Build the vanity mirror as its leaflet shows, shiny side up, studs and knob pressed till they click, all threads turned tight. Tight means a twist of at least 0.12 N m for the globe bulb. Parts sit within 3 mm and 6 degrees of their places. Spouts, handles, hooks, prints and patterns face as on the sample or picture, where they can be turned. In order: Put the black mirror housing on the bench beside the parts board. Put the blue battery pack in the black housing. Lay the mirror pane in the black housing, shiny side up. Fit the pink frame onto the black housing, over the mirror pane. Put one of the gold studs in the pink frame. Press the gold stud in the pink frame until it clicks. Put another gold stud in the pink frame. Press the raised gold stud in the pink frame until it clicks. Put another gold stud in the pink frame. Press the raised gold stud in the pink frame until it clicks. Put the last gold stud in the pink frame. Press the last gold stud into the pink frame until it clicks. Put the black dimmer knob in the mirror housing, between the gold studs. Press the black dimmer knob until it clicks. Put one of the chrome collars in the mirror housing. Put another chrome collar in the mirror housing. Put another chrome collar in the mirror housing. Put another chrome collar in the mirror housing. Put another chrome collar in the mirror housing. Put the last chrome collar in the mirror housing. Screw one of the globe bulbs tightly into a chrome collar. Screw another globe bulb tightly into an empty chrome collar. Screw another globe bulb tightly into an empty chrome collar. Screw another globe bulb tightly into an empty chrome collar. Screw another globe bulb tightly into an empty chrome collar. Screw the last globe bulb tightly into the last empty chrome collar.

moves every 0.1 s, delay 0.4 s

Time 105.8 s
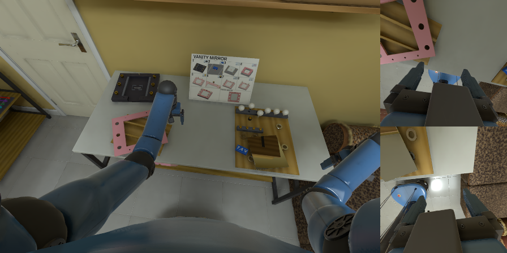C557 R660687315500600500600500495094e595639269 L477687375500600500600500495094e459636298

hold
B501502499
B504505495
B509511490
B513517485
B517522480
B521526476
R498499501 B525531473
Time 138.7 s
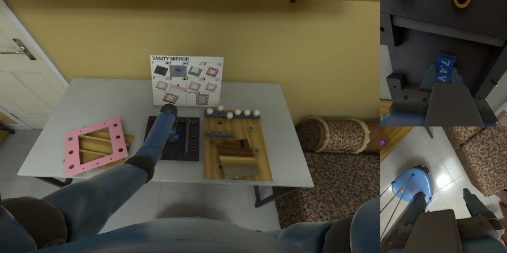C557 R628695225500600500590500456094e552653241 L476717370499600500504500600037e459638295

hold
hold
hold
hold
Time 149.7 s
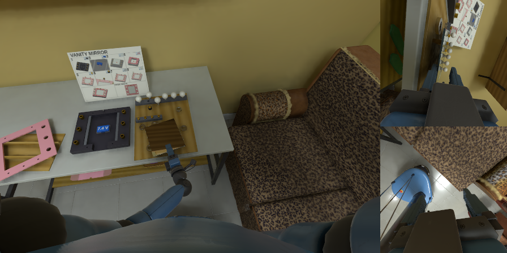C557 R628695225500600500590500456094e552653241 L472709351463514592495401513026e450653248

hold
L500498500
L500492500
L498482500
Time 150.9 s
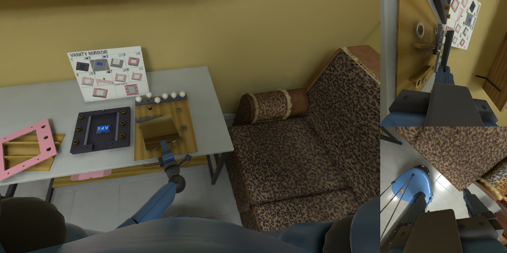C557 R628695225500600500590500456094e552653241 L461697352467515593494401514003e441653235

L462498504
L471499503502500500500
L475498504502501500500
L476498504502501500500
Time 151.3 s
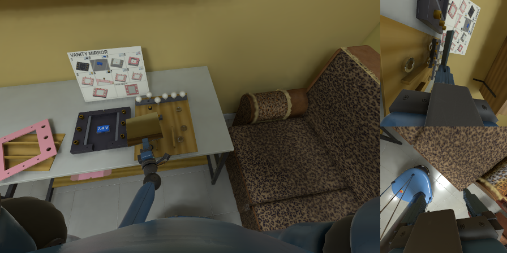C557 R628695225500600500590500456094e552653241 L438696356472514595494401513003e446652229

L477498503
L479498503
L480497503502501500500
L480497502502502500500
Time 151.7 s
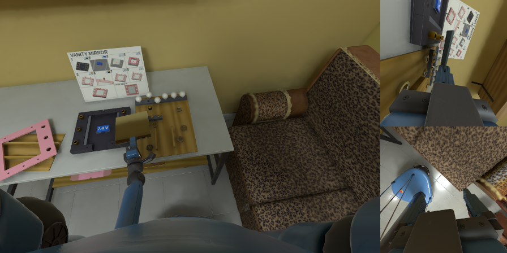C557 R628695225500600500590500456094e552653241 L426697357474514596494401513003e449652230

L479498502
L475497503503501501500
L470497503504501500500
L466497503503501500500
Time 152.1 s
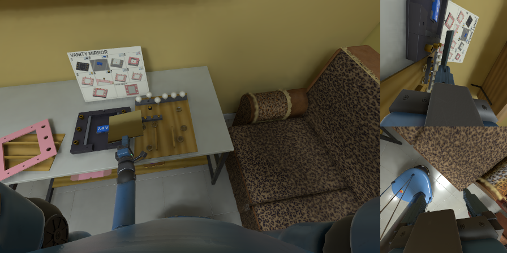C557 R628695225500600500590500456094e552653241 L417696359475514596493401513003e451653233

L461497504502502500500
L454496506502503500500
L451498506502502500500
L455501506502501500500
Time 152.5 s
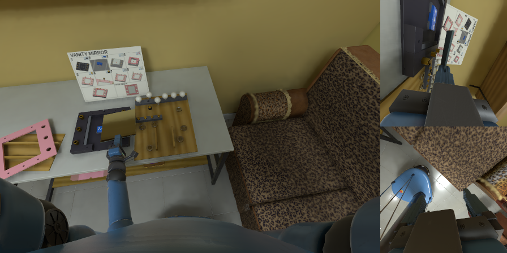C557 R628695225500600500590500456094e552653241 L404697360478512597493401511003e450653241

L468506504502501500500
L485510501
L497509499
L501503499
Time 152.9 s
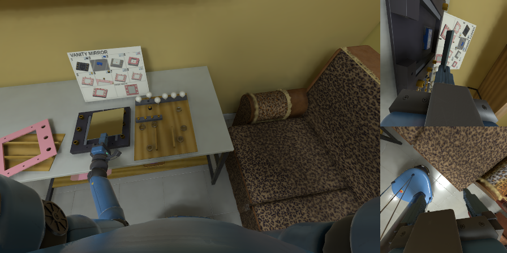C557 R628695225500600500590500456094e552653241 L387697363483512598493401511003e443653251

hold
hold
hold
hold
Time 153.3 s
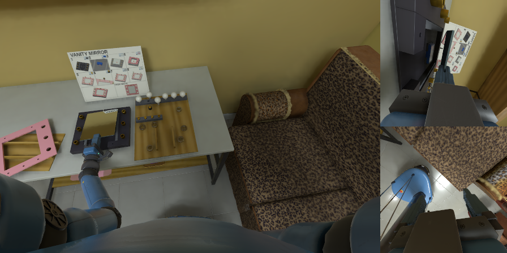C557 R628695225500600500590500456094e552653241 L378702364483512598493401511003e435652258

hold
L500496499502501500500
hold
hold
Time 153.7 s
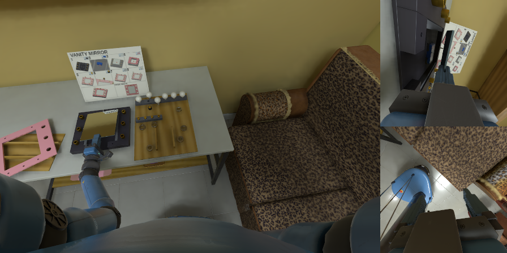C557 R628695225500600500590500456094e552653241 L378702364483512598493401511003e435652258

hold
L501502500
L500507501503500500500
L500509501
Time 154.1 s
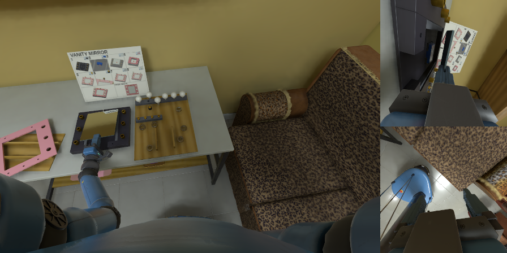C557 R628695225500600500590500456094e552653241 L378702364484512598493401511003e435652258

L499509501
L497506500
L495500500502501501500
L496498501
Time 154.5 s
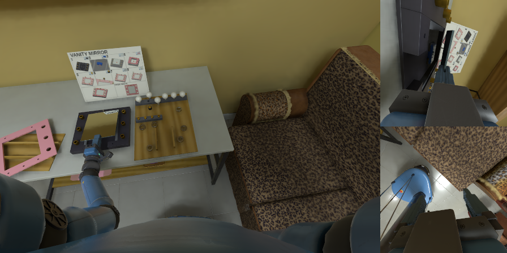C557 R628695225500600500590500456094e552653241 L378704364484511598493401510003e433651260

L497498502502500502500
L499500502501500503500
L499500503501500503500
L500500504
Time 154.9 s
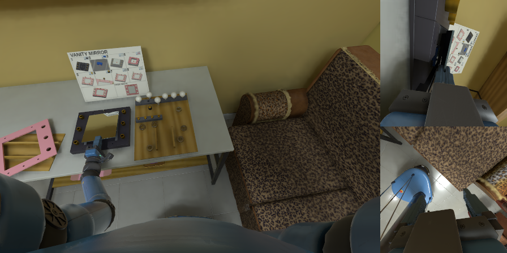C557 R628695225500600500590500456094e552653241 L376708364485511598494401510003e429650264

L500499505502501501500
L500498505
L500497505
hold
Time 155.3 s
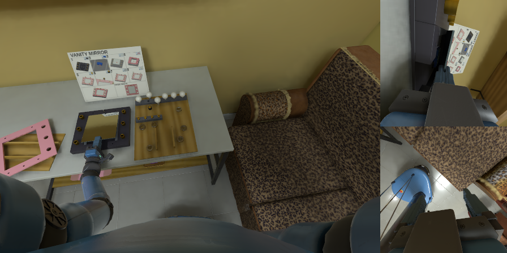C557 R628695225500600500590500456094e552653241 L376709365484511598498401511003e428649265

hold
hold
L500499500502500500500
hold
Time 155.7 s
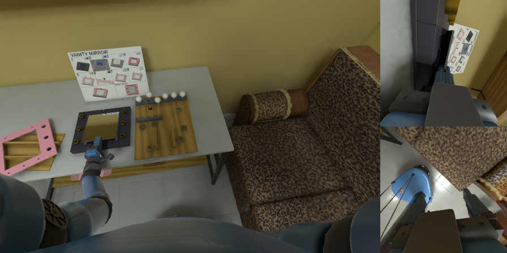C557 R628695225500600500590500456094e552653242 L376709365484510598498401510003e427649266

hold
hold
L500499499502500500500
hold
L500498500
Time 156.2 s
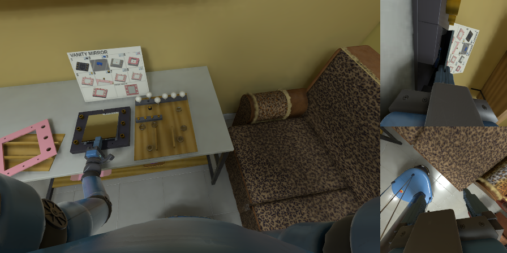C557 R628695225500600500590500456094e552653241 L376709365484510598498400510003e427649265

hold
hold
L501498500499500500540
L500497502499500500540
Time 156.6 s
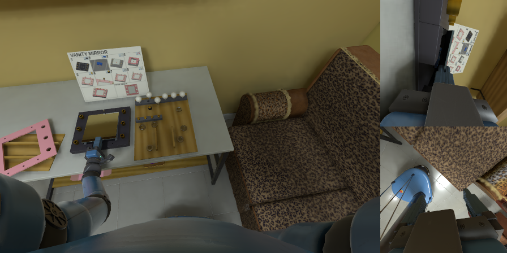C557 R628695225500600500590500456094e552653241 L376710365484509598498400509003e427649266

L500497503500500500540
L500497504500500500540
L499497504500500500540
L500499502500500500540
L500499501501500500534
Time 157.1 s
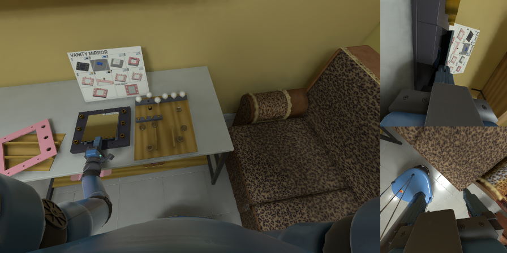C557 R628695225500600500590500456094e552653241 L376709365485511598498401511003e427649266

hold
hold
hold
hold
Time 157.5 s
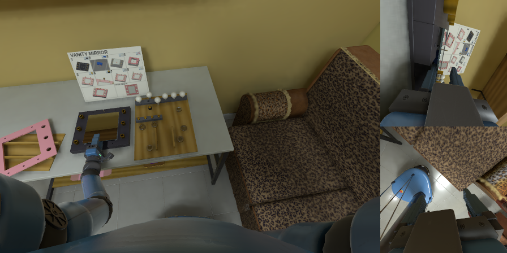C557 R628695225500600500590500456094e552653241 L376709366484511598498401511044e428649265

hold
hold
hold
L500500500
